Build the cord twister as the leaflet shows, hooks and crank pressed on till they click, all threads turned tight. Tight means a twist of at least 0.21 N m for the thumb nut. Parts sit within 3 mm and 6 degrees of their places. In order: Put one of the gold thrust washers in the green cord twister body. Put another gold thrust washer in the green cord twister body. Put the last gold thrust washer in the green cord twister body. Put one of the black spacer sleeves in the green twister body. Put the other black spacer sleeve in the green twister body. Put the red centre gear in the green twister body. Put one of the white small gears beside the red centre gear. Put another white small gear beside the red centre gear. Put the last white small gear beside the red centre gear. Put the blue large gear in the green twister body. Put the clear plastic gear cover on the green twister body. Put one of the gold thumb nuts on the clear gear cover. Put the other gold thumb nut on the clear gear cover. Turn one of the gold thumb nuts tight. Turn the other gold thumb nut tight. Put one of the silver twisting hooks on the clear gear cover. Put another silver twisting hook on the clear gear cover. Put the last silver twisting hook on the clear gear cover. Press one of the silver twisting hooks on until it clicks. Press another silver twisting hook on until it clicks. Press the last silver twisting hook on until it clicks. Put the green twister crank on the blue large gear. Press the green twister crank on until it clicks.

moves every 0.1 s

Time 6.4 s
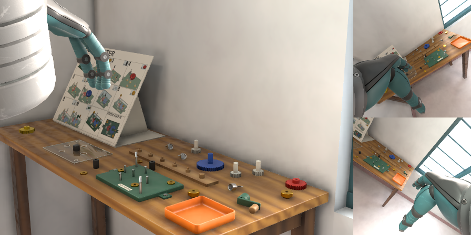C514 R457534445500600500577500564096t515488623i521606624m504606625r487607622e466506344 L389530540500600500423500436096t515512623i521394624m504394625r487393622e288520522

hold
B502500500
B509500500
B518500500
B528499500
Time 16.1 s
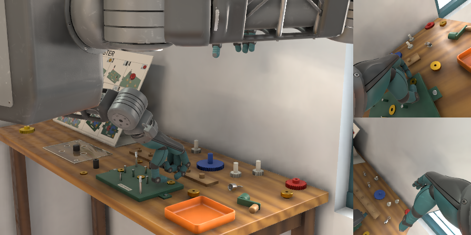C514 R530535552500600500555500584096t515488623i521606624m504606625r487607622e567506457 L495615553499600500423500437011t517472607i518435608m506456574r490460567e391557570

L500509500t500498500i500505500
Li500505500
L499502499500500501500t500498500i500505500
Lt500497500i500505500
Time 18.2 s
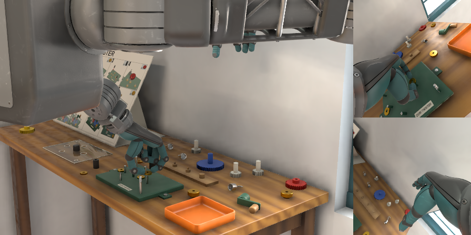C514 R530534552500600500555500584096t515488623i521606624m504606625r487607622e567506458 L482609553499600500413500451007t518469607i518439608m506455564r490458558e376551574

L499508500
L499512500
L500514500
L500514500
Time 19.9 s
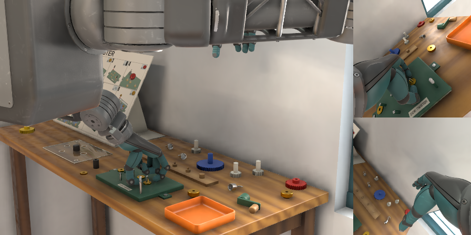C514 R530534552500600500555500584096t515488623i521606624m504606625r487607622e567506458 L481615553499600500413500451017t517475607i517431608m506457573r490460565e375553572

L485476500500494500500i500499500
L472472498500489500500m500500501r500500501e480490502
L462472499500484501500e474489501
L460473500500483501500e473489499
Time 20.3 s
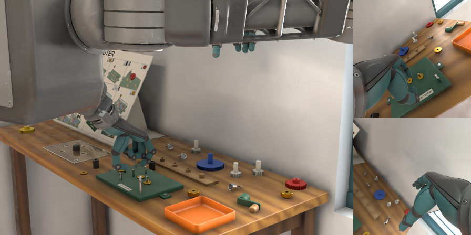C514 R530534552500600500555500584096t515488623i521606624m504606625r487607622e567506457 L474606553500600500419500442018t517476607i517430608m506457574r490460566e368549573

L464479505500482500500e476491498
L471486511500482500500
L481498519500482501500
L491508527500482501500
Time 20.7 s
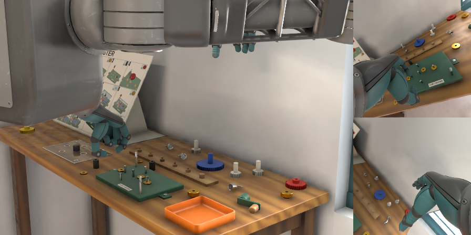C514 R530535552500600500555500584096t515488623i521606624m504606625r487607622e567506457 L459599557499600500438500422018t517476607i517430608m506457574r490460566e360546572

L499517534500482500500
L505523537500483500500
L507524534500485500500
L507520527500489500500
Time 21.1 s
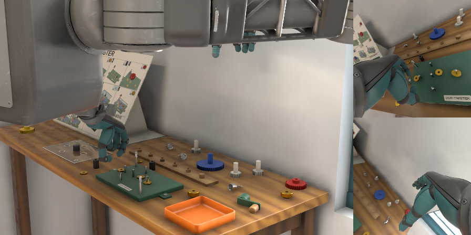C514 R530534552500600500555500584096t515488623i521606624m504606625r487607622e567506458 L460607571499600500458499409018t517476607i517430608m506457574r490460566e362549571

L505513518501493500500
hold
L500501502
L500500500500500500500
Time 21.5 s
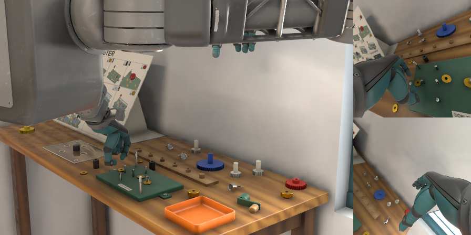C514 R530534552500600500555500584096t515488623i521606624m504606625r487607622e567506458 L461610576499600500464500407018t517476607i517430608m506457574r490460566e364551571

L500500500
L501504499e503499501
L503510498
L505515499t501495500i500505500
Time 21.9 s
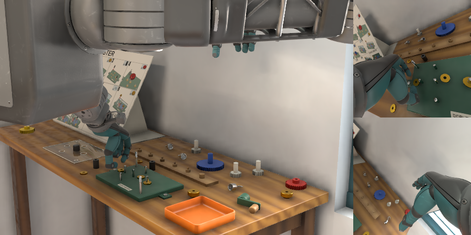C514 R530534552500600500555500584096t515488623i521606624m504606625r487607622e567506458 L462613575499600500464500407018t517476607i517430608m506457574r490460566e365551571

L503516499
L501512499i501505500
Lt500498500i501505500
Li500505501
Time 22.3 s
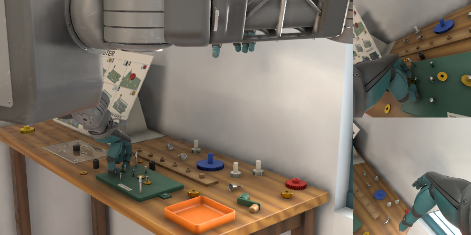C514 R530534552500600500555500584096t515488623i521606624m504606625r487607622e567506458 L463616575499600501464500407009t517471606i518437607m506457574r490460566e366553570

Lt500498500i500504500
Lt500497500i500505500
Lt500498500i500500501
Lt500499499i500502499m500500499r500500499
L499503499t501497498i501503498m500500497r500500497
hold
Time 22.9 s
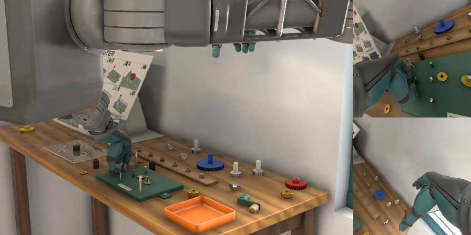C514 R530535552500600500555500584096t515488623i521606624m504606625r487607622e567506457 L463616575499600501464500407007t517470606i518439607m506457573r490460565e366553570

L499497499i501505499m500500497r500500497
L500487500m500500497r500500497
L500478497
L501475490t499498499m500500497r500500497
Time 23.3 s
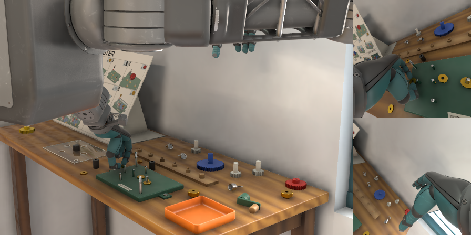C514 R530535552500600500555500584096t515488623i521606624m504606625r487607622e567506457 L463612575499600500464500407006t518469606i518439608m506457569r490460561e365552571

L502481479e507500502
L504491466m500500497r500499498e512507499
L504500464e514512495
L503508470e511513493
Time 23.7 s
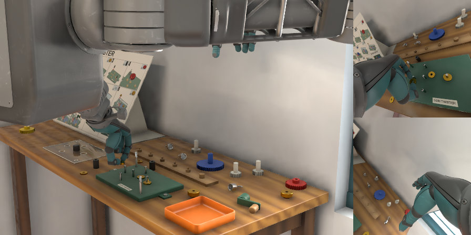C514 R530534552500600500555500584096t515488623i521606624m504606625r487607622e567506458 L464607563499600500464500407006t518469607i518439608m507457566r490459559e369554570

L501509482m500499498r500499499
hold
L500501499
hold
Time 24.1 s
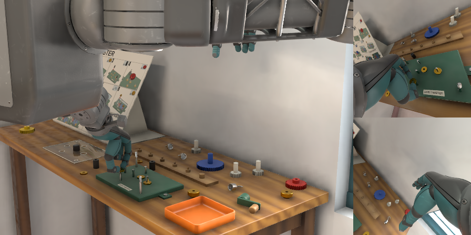C514 R530534552500600500555500584096t515488623i521606624m504606625r487607622e567506458 L464609559499600500464500407007t518469607i518439608m507456564r490458558e371556569

hold
L500506501
L500513501
L500517501
L500517501
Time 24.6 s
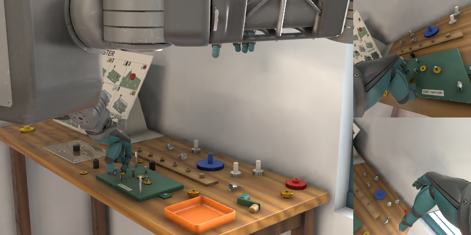C514 R529535552500600500555500584096t515488623i521606624m504606625r487607622e567506457 L464612559500600500464500407007t517469606i518439608m507456564r490458558e371557568

L500515501
hold
hold
hold
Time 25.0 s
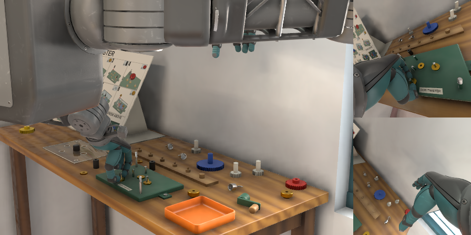C514 R530535552500600500555500584096t515488623i521606624m504606625r487607622e567506457 L464616559499600500464500407007t517469607i518440608m507456564r490458558e370558567

Li500503499
Lt500499499i500501499
Lt500501500i500499500
Lt500504501i500497500
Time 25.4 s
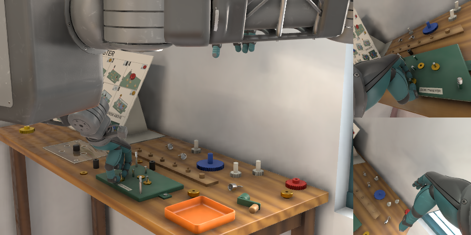C514 R530535552500600500555500584096t515488623i521606624m504606625r487607622e567506457 L464616559499600500464500407007t517469607i518440608m507456564r490458558e370558567

Lt500506501i500495500
Lt500507500i499493500m500501504r500501504
Lt500504500m500501507r500501505
Lt500501499m500501507r500501506
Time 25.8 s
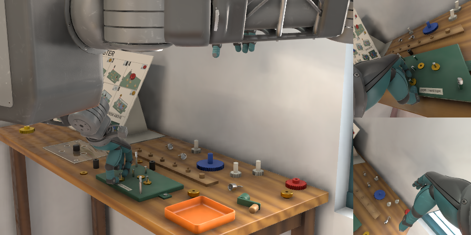C514 R530534552500600500555500584096t515488623i521606624m504606625r487607622e567506457 L464616559499600500464500407016t517476608i518433608m507456566r490459560e370558567

L500498500t500499499m500500506r500501504
L501488499r500501503
L502478499500501500500i500499500
L502481499500508500500r500500501e498489508
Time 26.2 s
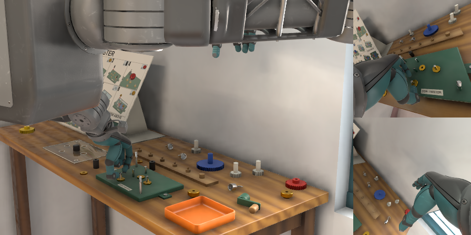C514 R530534552500600500555500584096t515488623i521606624m504606625r487607622e567506457 L465611559499600500464500407017t517476607i517432608m507457574r490460565e371557568

L501491499500515500500
L500498499500520500500
L500499499499521500500
L501499499499521500500
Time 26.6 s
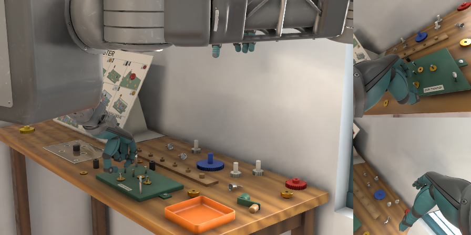C514 R530535552500600500555500584096t515488623i521606624m504606625r487607622e567506457 L465609558499600500442500418017t517475607i517431608m507457574r490460566e366552571

L501498500500520500500
L501499499500520500500
L501499499500520500500
L501499499500521499500e490483506
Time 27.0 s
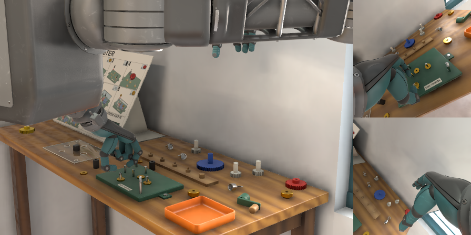C514 R530535552500600500555500584096t515488623i521606624m504606625r487607622e567506457 L465608558499600501421499438017t517475607i517431608m507457574r490460566e361546573

L501499500499521499500
L501499500499520500500
L501499499500520500500
L501499498500520500500
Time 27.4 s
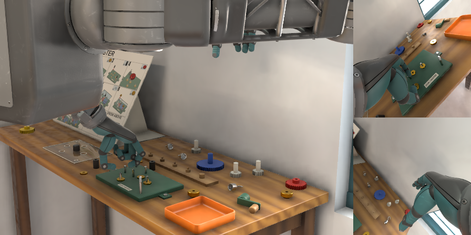C514 R530534552500600500555500584096t515488623i521606624m504606625r487607622e567506457 L466608558499600500408499460017t517475607i517431608m507457574r490460566e358540575

L501499499499520500500
L501499500499520500500
L501499500500521500500
L501499499500521500500
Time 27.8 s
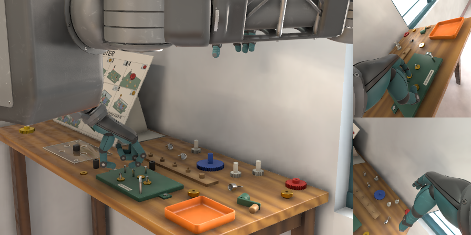C514 R530534552500600500555500584096t515488623i521606624m504606625r487607622e567506458 L466608557499600500400499492017t517475607i517431608m507457574r490460566e358535577

L501499499500520500500
L501500499500520500500
L501500499500521500500
L501500499500521500500
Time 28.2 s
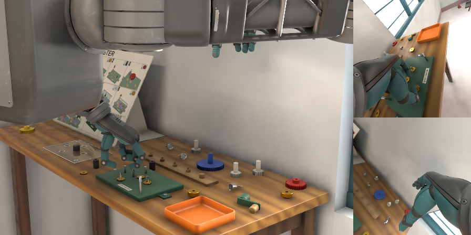C514 R530535552500600500555500584096t515488623i521606624m504606625r487607622e567506458 L467607557499600500402499520017t517475607i517431608m507457574r490460566e361531580

L502499499499521500500
L502499499499520500500e512492506
L501499499500520500500
L501499499500521500500
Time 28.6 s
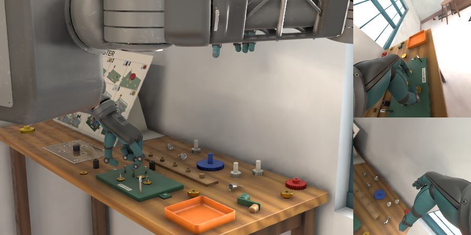C514 R530534552500600500555500584096t515488623i521606624m504606625r487607622e567506458 L468607557499600500410500544017t517475607i517431608m507457574r490460566e365527582

L501500498500521500500
L502499499500521500500
L501499499500520500500
L501499499500520500500
